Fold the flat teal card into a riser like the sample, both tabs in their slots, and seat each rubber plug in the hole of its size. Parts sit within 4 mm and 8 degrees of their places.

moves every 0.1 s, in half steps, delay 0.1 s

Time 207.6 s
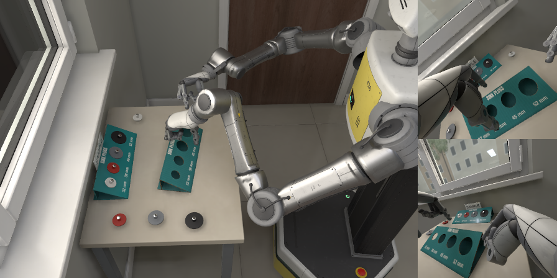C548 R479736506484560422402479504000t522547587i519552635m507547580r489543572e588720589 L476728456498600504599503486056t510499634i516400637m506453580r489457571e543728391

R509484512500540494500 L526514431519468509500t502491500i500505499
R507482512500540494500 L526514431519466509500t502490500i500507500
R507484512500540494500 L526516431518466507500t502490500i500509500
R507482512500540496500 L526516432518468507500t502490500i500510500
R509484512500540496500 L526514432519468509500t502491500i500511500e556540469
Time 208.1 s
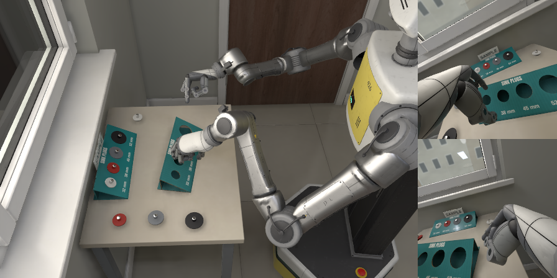C548 R480732510462562431408485537000t522547587i519552635m507547580r489543572e594738577 L482732439487597518598510516036t513484634i517411635m506453580r489457571e556740382

R509482512502540494500 L528514432519466509500t501492500i499511500e559538471
R509482512502540494500 L528514432519466509500t501494500i500511500
R507482512500540494500e477518451 L527516434519468509500t501493500i500511500
R507484510500540494500e473514451 L527516434517468509500t501492500
R507484510502540494500e467508452 L527516434516466507500t501496500i500505500
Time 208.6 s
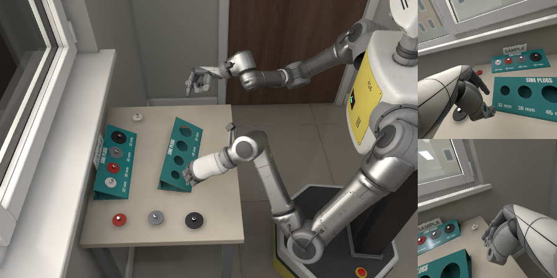C548 R481728515443564447426489567000t522547587i519552635m507547580r489543572e593747564 L488735423472592529589513545015t515472634i517428636m506453580r489457571e572751375

R505482510502538494500 L529514434519466509500t500497500i500504500
R504484508500534494500 L529516434519468509500t500499500i500501500
R504488506500526494500 L529516436519468509500t500496499i500506498
R504492502502516496500 L527514436519466509500t500499500i500501500
L527514436519466509500i500501500e558520503
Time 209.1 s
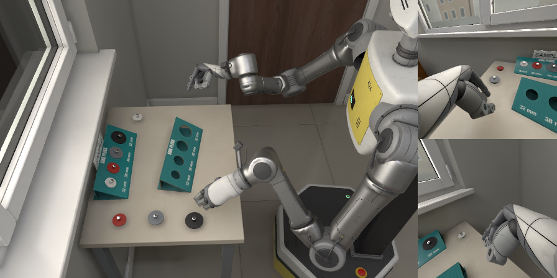C548 R481725518434566465447493585000t522547587i519552635m507547580r489543572e586749553 L495739406456584533571509570007t516467634i517434635m506453580r489457571e589759374

L527516438519468509500t500494499i501506499m500500499r500500499e558518503
L527516438517468509500t500500501i500499500m500499500r500499500e556516507
L525512445514472507500t500500501
L520508459510478505500i499496501m500500501r500500501
L511506477506486504500
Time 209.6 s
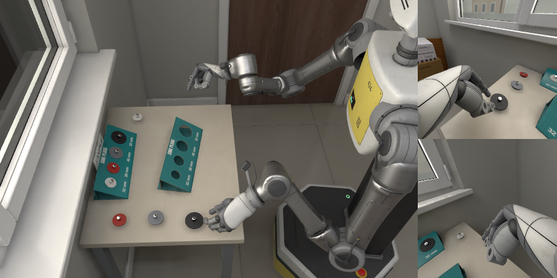C548 R481725518434567466448492585000t522547587i519552635m507547580r489543572e585748552 L501743390441574532548501588007t516466635i517433635m507452580r489456571e606764376

L505502490
hold
L502498502500500500500
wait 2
R502498502
R500498504 L500498502
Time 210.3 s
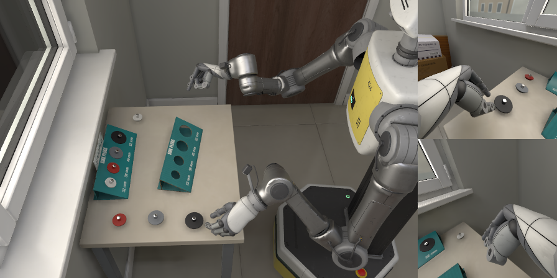C548 R481725518434567466448492585000t522547587i519552635m507547580r489543572e585748552 L501743389439573531545500589007t516466635i517433636m507453581r489457572e607764376

L500498504
hold
hold
hold
Rt500501502i499503501
Rt499500517i498517504
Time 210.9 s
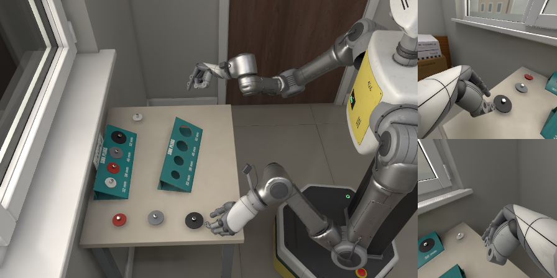C548 R481725518434567466448492585000t522547587i519552635m507547580r489543572e585748552 L501743389440573531546500589007t516466635i517433636m507453581r489457572e606764377

Rt494483540i497539504
Rt488453543i498544501
Rt489448526i500540495
Rt493462505
Rt497483498
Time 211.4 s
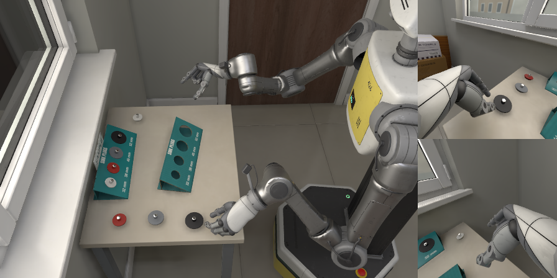C548 R481725518434567466448492585059t510500635i516603637m507547580r489543572e585748552 L501743389440573531546500589007t516466635i517433636m507453581r489457572e607764377

Ri500507498
hold
Rt501506501i500499500 L494500502
Rt502510501i500493501 L480506509
Rt502512500i500490500 L463514518
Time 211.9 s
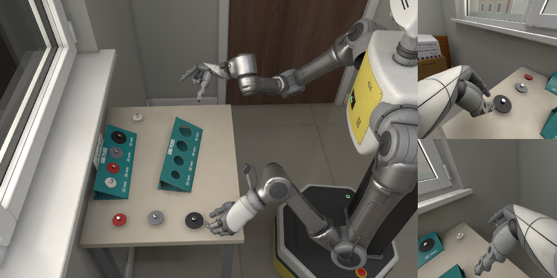C548 R481725518434567466448492585067t509494634i517607636m507547580r489543572e585748552 L500743390440573531546500589007t516466635i517433636m507453581r489457572e606764377

Rt502510500i500495499 L447520525e463496514
Rt502509500i500496498 L449522523e465494512
Rt502509500i500495499 L467520514
Rt502510500i500493500 L486514507
Rt502510500i500491500 L496508504
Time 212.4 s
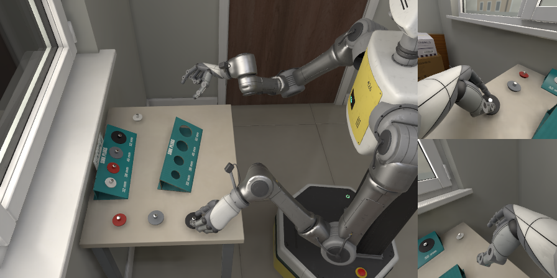C548 R481725518434567466448492585044t512511634i517595635m507547580r489543572e585748552 L489749394440574531545500589007t516466635i517433636m507453581r489457572e600764380

Rt502510500i500490500 L500506502
Rt502509500i500489500
Rt501507500i499489500
Rt501506500i500489500 Lt500500499
Rt501507500i500489500
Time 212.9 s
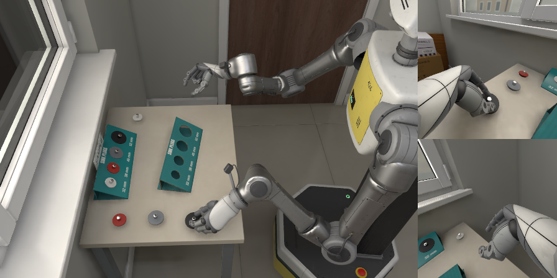C548 R481725518434567466448492585022t514524634i516579636m507547580r489543572e585748552 L488750395440573531546500589007t516466635i517433636m507453581r489457572e600764380

Rt501509500i500494500
Rt500503500i500494500 Lt500499500i500502500
Rt500503500 Lt501497500i501505500
Ri500496499 Li501505500
Rt501508498i501491497m500500498r500500498 Lt501496501i500501500
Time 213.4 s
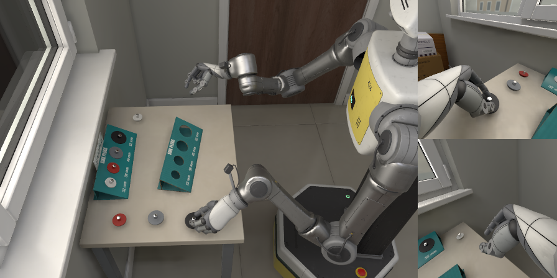C548 R481725518434567466448492585009t515532634i517568636m507547580r489543572e585748552 L489750395440573531545500589004t516464634i517435636m507453580r489457572e600764380

Rt500501500i500499500m500500499r500500499
Rt500502500i500498500 Lt500500499i500502500
Rt500507498i501494498m500500498r500501498 Lt500495498i501509498m500500499r500500499
Rt500499501i500503501m500500501r500500501 Lt501488496i502515495m500500496r500500497
L500496500t501491497i502510496r500500497
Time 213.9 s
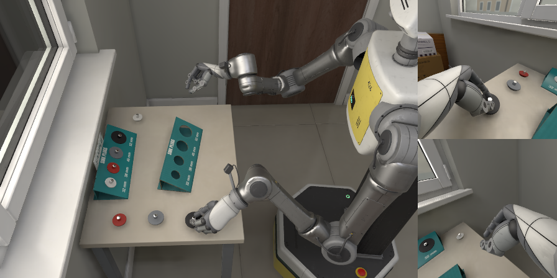C548 R481725518434567466448492585000t517539633i518560633m507547578r489544569e585748552 L488750395440573531546500589001t516463634i517438636m507453580r489457571e600764380

Rt499495501 L502488500t500493498i501507498m500500497r500500497
Ri499502500 L502478502t501493498i501506498m500500497r500500497
L501466518500502502500t501493498m500500497r500500497
L498460540500508504500t501493498m500500497r500500497
L498468570500514506500t501493498m500500497r500499497e475496519
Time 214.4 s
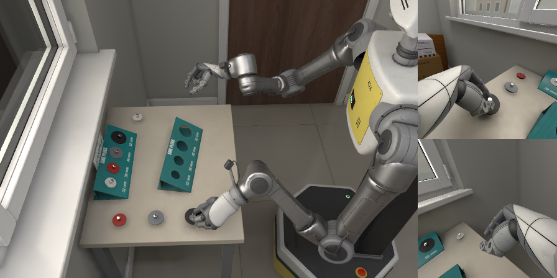C548 R481725518434567466448492585007t516534634i517567635m507547580r489543571e585748552 L488744398439573532547501588001t516462634i517438635m507453574r489456565e596763382

L497476594498520506500e479498525
L498482606498522508500t501493498m500500497r500499498e482500531
L498484608499522510500t501493498m500500497r500499498e477496517
L498484608499522510500t501491497i501508497r500499498e470490500
L498484608499524510500t501489497i502510497m500499498r500499498e468488506
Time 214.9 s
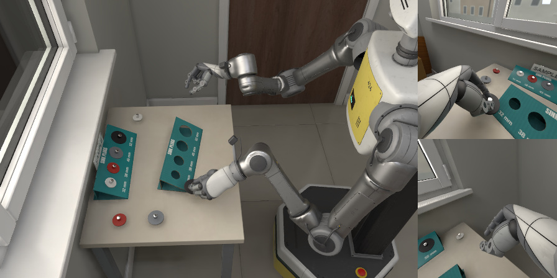C548 R481725519434567466448492585007t516534634i517567635m507547580r489543571e585748552 L487740422441570540560506579001t516462634i517439635m507452570r489455562e592763387

L496484608500524508500t501488496i502512496r500499499e469490520
L496486608500524508500t501486496i502514495e463488516
L496482608501524510500t501485495i502515494m500500499e454482506
L498484606501522510500t502484495i503516494e457482514
L498484608500522508500t502484495e453478517
